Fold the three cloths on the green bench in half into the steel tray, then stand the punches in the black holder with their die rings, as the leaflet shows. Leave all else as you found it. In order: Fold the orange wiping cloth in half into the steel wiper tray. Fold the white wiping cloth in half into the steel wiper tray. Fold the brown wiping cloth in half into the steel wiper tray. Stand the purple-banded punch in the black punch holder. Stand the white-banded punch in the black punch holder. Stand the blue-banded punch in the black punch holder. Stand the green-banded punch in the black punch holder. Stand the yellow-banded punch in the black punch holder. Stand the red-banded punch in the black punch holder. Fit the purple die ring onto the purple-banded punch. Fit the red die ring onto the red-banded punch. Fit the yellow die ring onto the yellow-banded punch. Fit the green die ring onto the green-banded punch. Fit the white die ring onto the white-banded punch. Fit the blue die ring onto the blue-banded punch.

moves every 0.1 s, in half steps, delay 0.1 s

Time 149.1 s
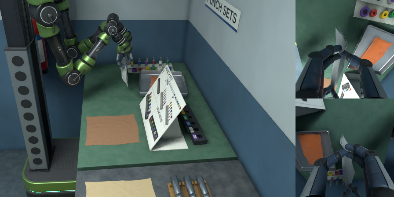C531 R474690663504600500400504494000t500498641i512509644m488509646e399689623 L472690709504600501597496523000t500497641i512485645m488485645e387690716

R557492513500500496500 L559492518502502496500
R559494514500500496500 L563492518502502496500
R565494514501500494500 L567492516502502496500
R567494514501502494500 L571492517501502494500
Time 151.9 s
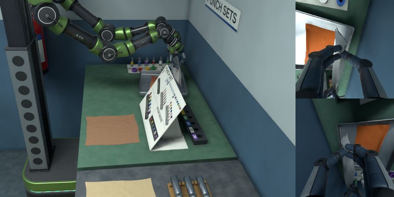C531 R555690671520598500402520499000t500498641i512509644m488509646e448656638 L555690717520598503597480516000t500497641i512485645m488485645e442657716

L502498498500500498500
hold
hold
L498498500
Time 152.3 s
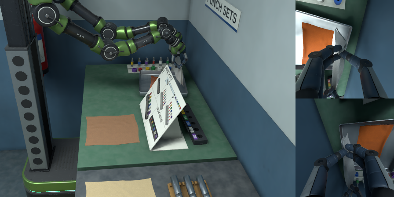C531 R558690671521598500402521499000t500498641i512509644m488509646e449654638 L557690717520598503596479516000t500497641i512485645m488485645e443656716

hold
hold
hold
hold
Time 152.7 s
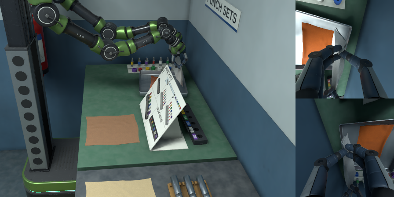C531 R558690671521598500402521499000t500498641i512509644m488509646e449654638 L557690717521598503596479516000t500497641i512485645m488485645e443656716

hold
hold
hold
hold
hold
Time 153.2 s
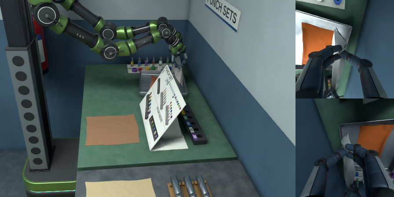C531 R558690671521598500402521499000t500498641i512509644m488509646e449654638 L557690717521598503596479516000t500497641i512485645m488485645e443656716

hold
hold
hold
hold
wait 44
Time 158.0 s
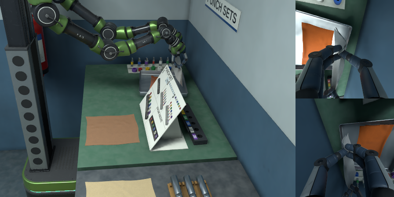C531 R558690671521598500402521499000t500498641i512509644m488509646e449654638 L557690717521598503596479516000t500497641i512485645m488485645e443656716

hold
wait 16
R498504498500500498500 L498504498
R500510496500500496500 L500510498500500498500
R502516496 L502516496500500496500
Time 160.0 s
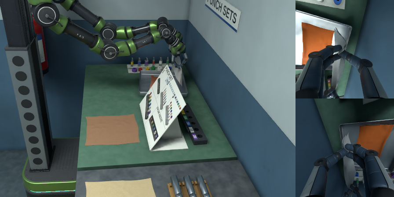C531 R558690671521598500402521499000t500498641i512509644m488509646e449654638 L557690717521598503596479516000t500497641i512485645m488485645e443656716

R503520494500500496500 L502520496503500494500
R501522494501500494500 L500522496503500494500
R501526494501500494500 L500524496503500494500
R498526496501500494500 L498526496501500494500
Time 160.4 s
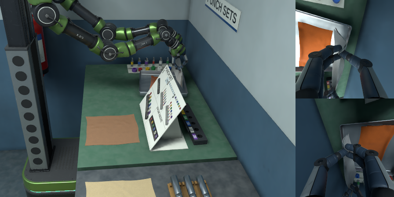C531 R558694670523597500403523499000t500498641i512509644m488509646e448656637 L558694716523597504596477516000t500497641i512485645m488485645e442657715

R498528496501500494500 L496528496501500494500
R496530496501498492500 L496530498501500492500
R494532495501498492500 L496532498501502492500
R492534495501500492500 L492534497501502492500
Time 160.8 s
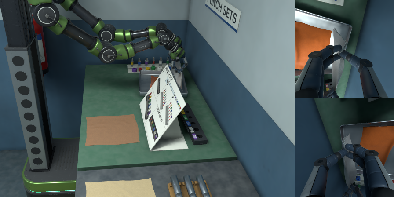C531 R559698670527596500404527499000t500498641i512509644m488509646e447658637 L558698716526596505595474516000t500497641i512485645m488485645e440659715

R490534495501500492500 L488536497501502492500
R484536496501500492500 L484534496501502492500
R482532496499500492500 L482532496503502492500
R478530498 L478528498
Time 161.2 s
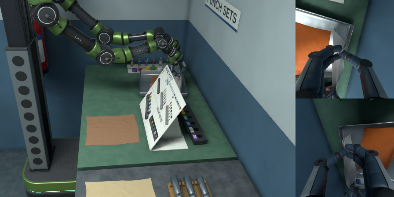C531 R558704669531595501405531499000t500498641i512509644m488509646e443662635 L557704715530595505594470515000t500497641i512485645m488485645e437663715

R476524498501500494500 L474526498500502496500
R470522497500500496500 L470520499500502496500
R466516499500500496500 L466518499500502496500
R462514498500500496500 L464514501500502496500
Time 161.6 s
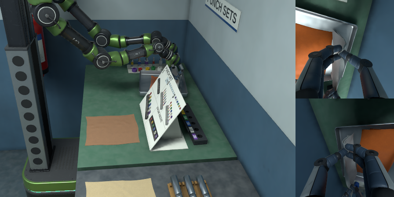C531 R554709669534594501406534499000t500498641i512509644m488509646e439667634 L554709715533594505593467514000t500497641i512485645m488485645e432668715

R460512500 L460514500500502496500
R460514498500500496500 L460514500
R462516498 L462514500
R466516499 L466514499500500498500
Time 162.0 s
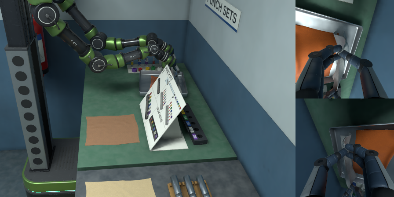C531 R549711669536593501407536499000t500498641i512509644m488509646e433672633 L548711715535594505593465513000t500497641i512485645m488485645e426673715

R468516499500500498500 L468516499
R470514499 L472514499500500498500
R472514499 L472516499500500498500
R474514500500500498500 L476514500
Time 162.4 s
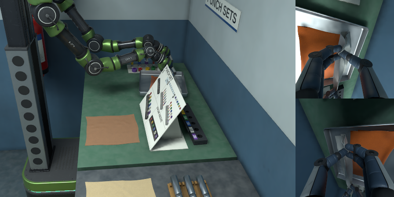C531 R543714669537593501407537499000t500498641i512509644m488509646e428676632 L543714715536593505592464513000t500497641i512485645m488485645e420677716

R476514500 L476514500500500498500
R480512498 L480510500
R482510498 L482510498
R488506499 L488506499
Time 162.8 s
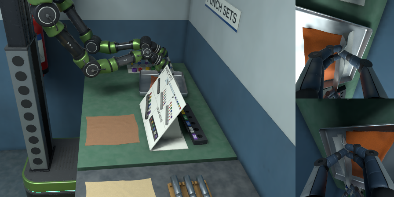C531 R540717669537593501407537499000t500498641i512509644m488509646e424678631 L539717715537593505592463513000t500497641i512485645m488485645e416679716

L492502499
hold
hold
hold
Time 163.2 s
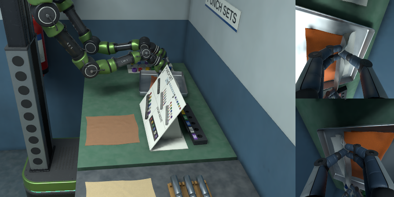C531 R539718669537593501407537499000t500498641i512509644m488509646e423679630 L538718715537593505592463513000t500497641i512485645m488485645e415680716

R492504499498500498500 L492504499502500498500
R488508499 L488508499
R482514498 L482514498500502498500
R480516498500500498500 L478516498500502498500
R476518500500500496500 L476520500500502498500
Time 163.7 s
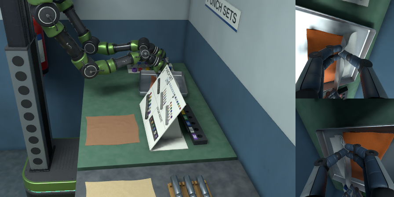C531 R537719669538592500408538499000t500498641i512509644m488509646e422679630 L537719715538592505592462512000t500497641i512485645m488485645e413681716

R474520500 L472522499500502496500
R470524499 L472522499
R470524499500500496500 L470522499500502496500
R468524499 L468524499
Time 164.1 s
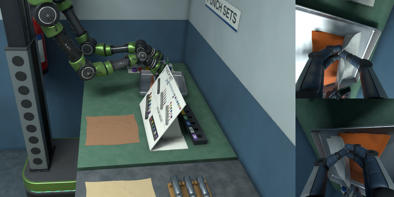C531 R534722669540592500408540499000t500498641i512509644m488509646e418682629 L533722715539592505591461511000t500497641i512485645m488485645e409683716

R468522499498500496500 L468522499500502496500
R468522499 L468522499
R468522499 L468522499500502498500
R470520499500500498500 L470520499500502498500
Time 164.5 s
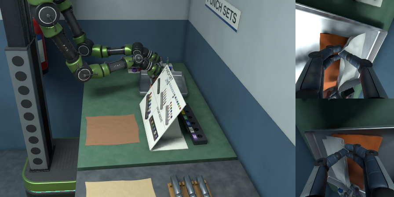C531 R529726669541591500409541499000t500498641i512509644m488509646e413684627 L528726715541591505591459510000t500497641i512485645m488485645e403686716

R472518499 L472518499500502498500
R476514500 L476514500500502498500
R478512498500500498500 L480512500
R486508499 L484508500
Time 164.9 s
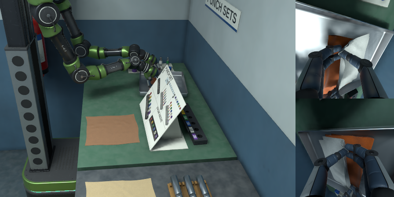C531 R524730669542591500409542499000t500498641i512509644m488509646e409686626 L524730715542591504590458509000t500497641i512485645m488485645e398687717

hold
L496500500
hold
hold
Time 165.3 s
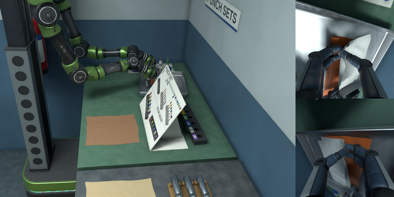C531 R523731669543590500410543499000t500498641i512509644m488509646e408686625 L522731715542591504590458509000t500497641i512485645m488485645e396688717

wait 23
R498496498 L498496500
Rt500507496i500496497m500490495 Lt500495496i500510496m500509497
R498494498t500491502i500506501m500503499 L498494500t500512502i500500499m500499500
R498494500t500481504i500514502m500513501 L498494500t500522504i500492501m500492502
R498494500t500476505i500514503m500515502 L498494500t500525505i500490502m500490502
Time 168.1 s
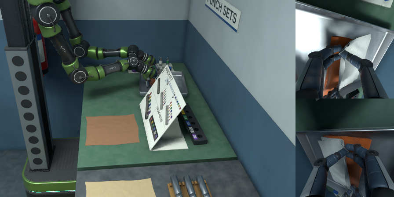C531 R523730668543590500410543499000t500497641i512510644m488510645e408686625 L522730715542591504590458509000t500499641i512486645m488486645e396688717

R498494500t500484503i500510502m500512502 L498494500t500519503
Lt500510501
Rt500498500m500502500 Lt500504500i500499500
hold
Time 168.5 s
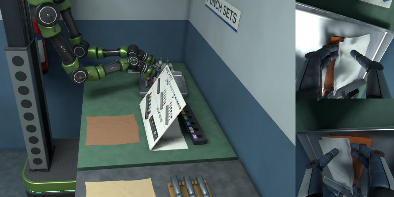C531 R523730668543590500410543499031t500475646i512523647m488523647e408686625 L522730715542591504590458509030t500524646i512476647m488477647e396688717

L498498498
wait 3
R488486501500502502500 L488486499500500502500
R476474500501502506500t500496500i500504500m500504500 L476474500500498504500t500504500i500496500m500496500
R462464500501500510500t500494500i500507500m500506500 L464462499499496508500t500506500i500493500m500493500
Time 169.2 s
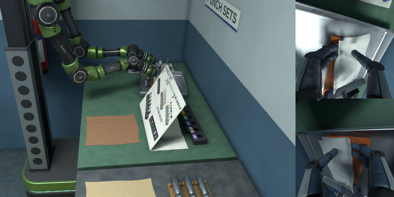C531 R522729668542591500409542499032t500475646i512524647m488524647e408686625 L522729715541591504590458509032t500525646i512476647m488476647e396688717

R454458498501498512500i500506500 L454458498499494510500m500494500
R448454495499498514500 L446454493499494514500t500503500
R444454493498496516500 L439454490498494516500
R437452488498496518500 L429452487498494518500
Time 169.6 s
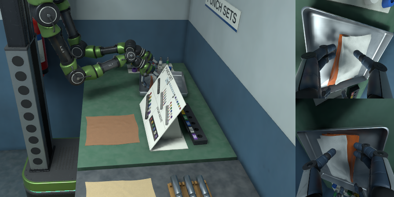C531 R515722668536593500407536499044t500469646i512530647m488530647e405687624 L514722714536593505592464512044t500531646i512470647m488470647e393689717

R433452486500496520500 L423452487498494520500
R427456483500496522500 L415456484498492520500
R422464480500496522500 L411464482496492522500
R420474478498494520500 L408474479496492522500
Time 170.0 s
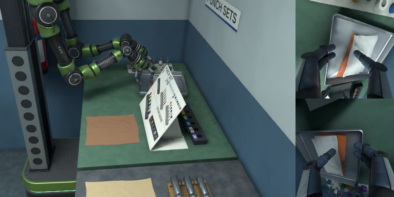C531 R504715666526597501403526497044t500469646i512531647m488530647e401689622 L502715712526596505595473516045t500531646i512469647m488469647e388690717

R416482476498496520500 L408484479496494520500
R416490476498496518500 L408490477498498518500
R414496476498496518500 L408496477498500516500
R414498476498496516500 L408498477498502516500
